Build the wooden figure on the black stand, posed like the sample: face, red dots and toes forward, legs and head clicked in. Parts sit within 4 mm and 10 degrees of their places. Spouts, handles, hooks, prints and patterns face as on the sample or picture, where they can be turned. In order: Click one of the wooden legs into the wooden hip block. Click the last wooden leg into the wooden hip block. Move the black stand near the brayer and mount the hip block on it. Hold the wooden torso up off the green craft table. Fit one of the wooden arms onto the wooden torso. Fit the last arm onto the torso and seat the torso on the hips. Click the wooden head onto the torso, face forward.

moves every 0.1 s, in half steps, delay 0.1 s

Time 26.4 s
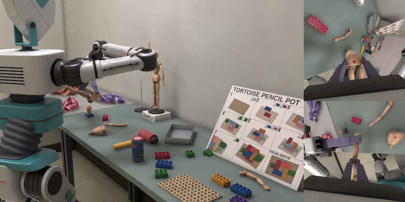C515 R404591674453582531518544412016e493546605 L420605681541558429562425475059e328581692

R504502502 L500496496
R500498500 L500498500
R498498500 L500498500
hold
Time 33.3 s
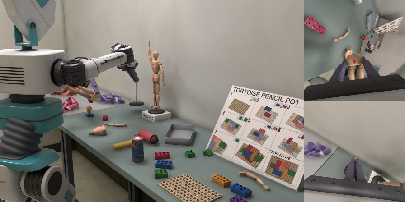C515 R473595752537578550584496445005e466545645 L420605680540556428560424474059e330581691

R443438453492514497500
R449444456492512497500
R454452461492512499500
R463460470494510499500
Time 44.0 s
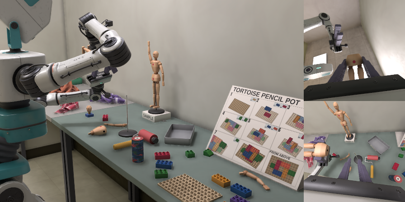C515 R455560625529581550556529422027e469529528 L440546655529416454575490565059e347607677

L506504499464508494500
L506506497466510494500
L506508497467510492500
L506510497465512492500
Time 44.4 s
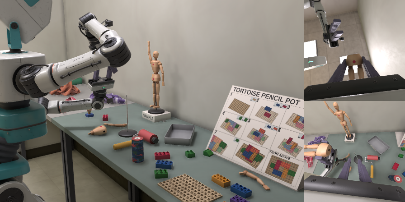C515 R455560625529581550556528422027e469529528 L442547654522405477579503562059e352613665

L504512496467514492500
L506512497467514492500
L506514497466514494500
L506514497469514492500
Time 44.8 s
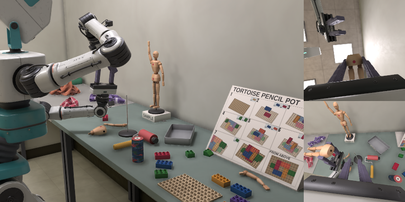C515 R455560625529581550556528422027e469529528 L443550654515401501585513551059e358616652

L506518497469516492500
L508518497469518492500e518496462
L508520497468518494500e514496467
L508520497470520495500e510498463
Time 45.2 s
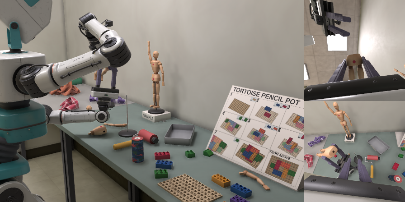C515 R455560625529581550556528422027e469529528 L445554653511403524591519536059e362617641

L509520495470520495500e510498469
L511520495470520495500e508498483
L511524495470522495500e507498491
L511524495472524495500e504498496
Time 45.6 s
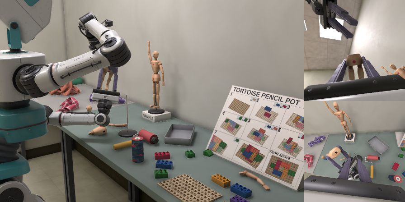C515 R455560625529581550556528422027e469529528 L447559652512411544596521517059e365616635

L511522495472524497500e500498502
L511524495474524497500e499500506
L513526493474526499500e495502506
L513526493474526499500e490508499
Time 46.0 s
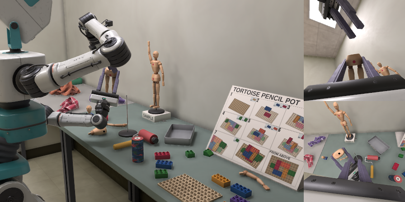C515 R454560625529581551556528422027e469529528 L449564651519422559598519495059e365616634

L513526491476526499500e488508501
L513526491476528499500e487510507
L513526491476528501500e481514506
L513528491477528503500
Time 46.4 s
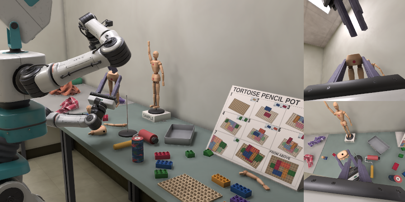C515 R455560625529581550556528422027e469529528 L452569650530433568595516474059e362618635

L513526489478528501500
L515526490479530504500
L515526490479530504500
L513528487481530506500
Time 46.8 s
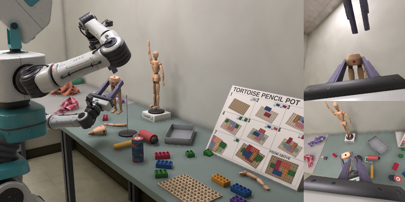C515 R455560625529581551556529422027e469529528 L455576647549448570585510448059e357622635

L514528485481532506500
L513526487483532506500
L515526490483530508500
L517524490485530508500
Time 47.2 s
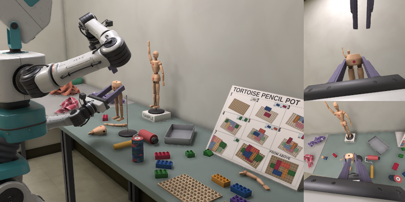C515 R455560625529581551556529422027e469529528 L458583644567460563570505428059e349625638

L522522499489522507500
L529518511496510504500
L523512513
hold
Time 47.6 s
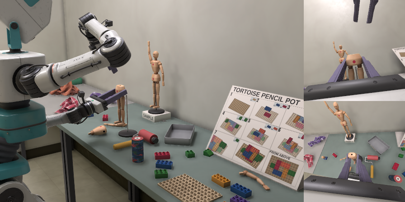C515 R454560625529581550556528422027e469529528 L463587644578469554557501418059e346626642

hold
L500498500
hold
hold
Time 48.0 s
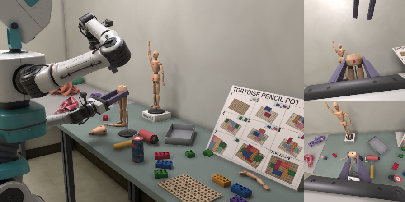C515 R455560625529581550556528422027e469529528 L465588645578469554557501418059e346626642

L502498502
hold
hold
hold
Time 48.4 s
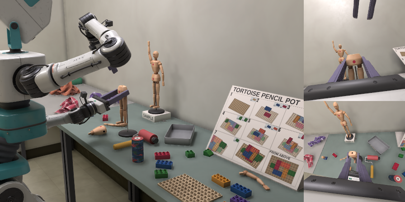C515 R455560625529581550556528422027e469529528 L465588645578469554557501418059e347626642

L504500502498500498500
L509502507
L515502512
L517502512
L515502510
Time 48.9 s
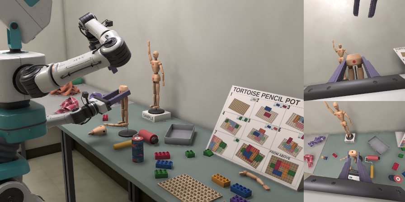C515 R455560625529581550556528422027e469529528 L467588647578468554557500418059e348625642

L511502507
L506504505
L502508502
L500512500
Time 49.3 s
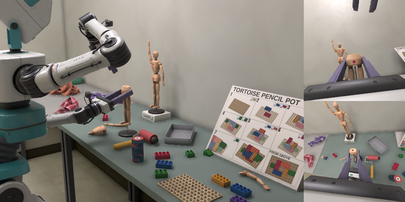C515 R455560625529581550556528422027e469529528 L469589648578468554557500418059e349624643

L500514500
hold
L500506500
hold
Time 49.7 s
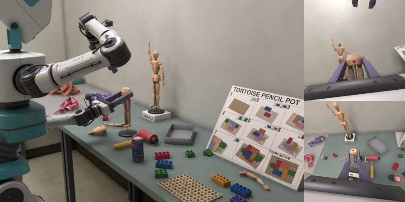C515 R455560625529581550556528422027e469529528 L469591649578468554557500418059e349625643

hold
L500508500
L500516500500502500516
L500518500
L500514500500500500500
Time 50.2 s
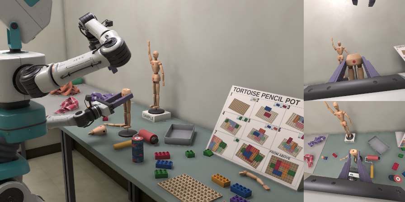C515 R455560625529581550556528422027e469529528 L469593649578468554557500418059e348625643

hold
L500502498
hold
hold
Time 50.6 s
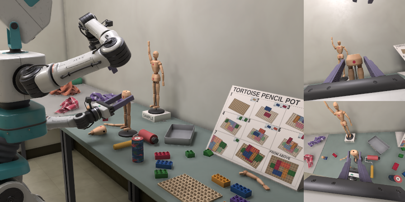C515 R455560625529581550556528422027e469529528 L469595649578468554557500418075e348625643

hold
hold
R490506499500502500540 L481492488
R482512498500502500540 L463482476
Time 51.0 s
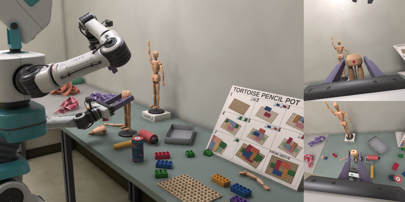C515 R455560625529581550556528422027e469529528 L469595649578468554557500418075e348625643

R476516497498502502540 L458482477498508500500
R474520497498502502540 L465486486496518500500e456506535
R470524499498504502532 L476490497496528500500
R468528498496504502500 L483492506496534500500
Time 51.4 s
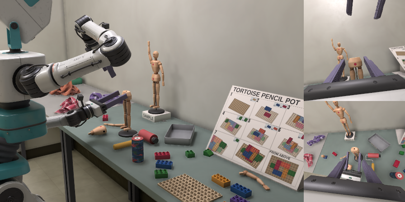C515 R450563624529582549554528421071e469528530 L461592644582470549551499414075e341627645

R468534496496502502500 L487496511498538500500
R466538496496502504500 L487496511498538500500
R468542498496504504500 L487496511498536502500
R470544499496504502500 L487496511498536504500
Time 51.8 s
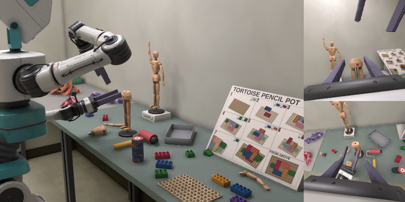C515 R444569624529583547552527419085e469528535 L458591646591471529529497404075e329624661

R472546499494504501500e499496528 L487496513499538506500
R474548499494504503500 L487496513501538506500
R476548499496504502500 L486494515501536506500
R480550500496502502500 L488492513501536508500
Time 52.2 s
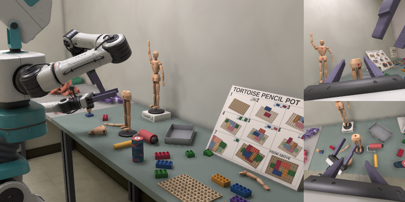C515 R436581623529586542549524416085e469528541 L455590648597475499498496400075e320615677

R482550502494502501500 L488494513503536510500
R483552504494504501500 L488498517503534512500
R485552506494504501500 L488498519504534515500
R489552507494502501500 L490494517504534515500
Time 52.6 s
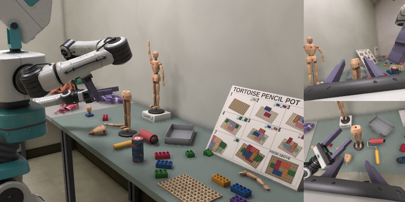C515 R433590624530587538547522414085e469531549 L452588651595481475474497403075e315615677

R491552507496502502500 L494490519504534517500
R493552509496504502500e496516532 L498488520506532519500
R494550513494504501500 L504484521507530523500
R496550516494502501500 L512482521507526527500
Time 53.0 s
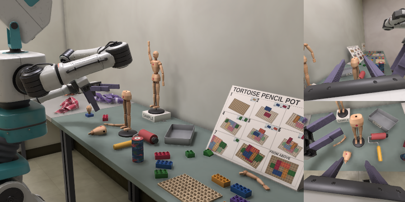C515 R430604626530589533544518412085e468535557 L451586656586495449449495414075e320608684

R498550518494502501500 L524476521507522529500
R500548520492504501500 L537470514507520531500
R501546524492504501500 L554462502504516533500
R503542528492502501500 L566458487502510534500
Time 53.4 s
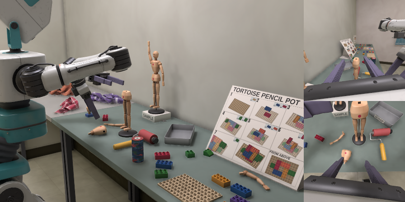C515 R430615630530591527542513410085e467540565 L456581661574515434436486425075e335593693

R504538535492502499500 L570454468502506534500
R504532539494504499500 L568454449502502532500
R504524539494504499500 L556458432498498532500
R504518539492502501500 L541464418496496534500e562430471
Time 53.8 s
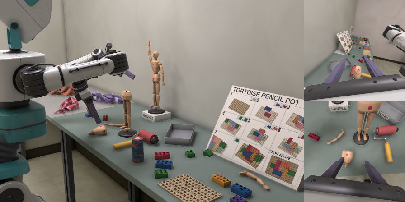C515 R430623637531593520539507408085e464545574 L470571654563533430437470429075e358574691

R504510539492502499500 L522470410496494534500
R502506536494502499500 L508476408494492534500
R503508530e483500524 L496482415490490533500
R503512523498500500500 L487486422490488531500
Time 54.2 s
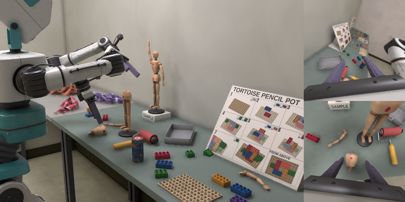C515 R431626644532594514537502407085e459547582 L476565637556545431448454428075e369560684

R504516515 L483490436491490527500
R504518504 L483494452492492521500
R502510500 L491498475495494511500
L497498492
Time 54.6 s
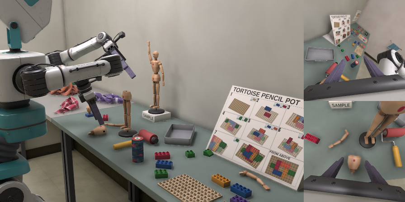C515 R432630649532594513537500407085e457549584 L473562620550553432467439428075e371555682

hold
hold
hold
R502516502
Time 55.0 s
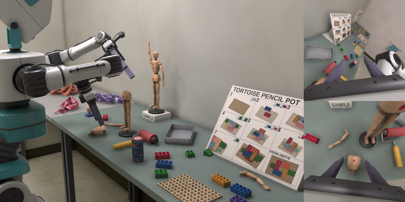C515 R432630649532594513537500407085e458549584 L473562619550553432469438428075e371555682

R506532503500502500500
R508540503
R508538503
R506534501
